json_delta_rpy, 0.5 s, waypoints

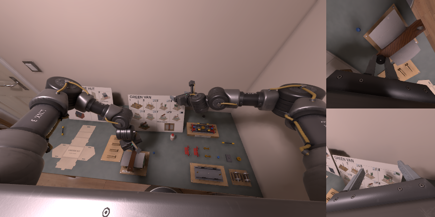R 644 -74 329, 78 36 -50, 42 -91 0, 94. L 377 195 115, 0 -1 -100, -53 85 -1, 24. Base. Camera 128 3 806, 64 3 -76, 4 -100 0

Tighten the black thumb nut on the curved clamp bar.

{"right": {"position": {"x": -0.3, "y": 0.2, "z": 0.2}}, "left": {"position": {"x": -1.9, "y": -0.1, "z": -0.2}, "rotation": {"roll": 0.0, "pitch": 0.0, "yaw": -1.1}, "grip": 0.33}, "base": {"forward": -0.1, "left": 0.0, "turn_left": 0.0}}
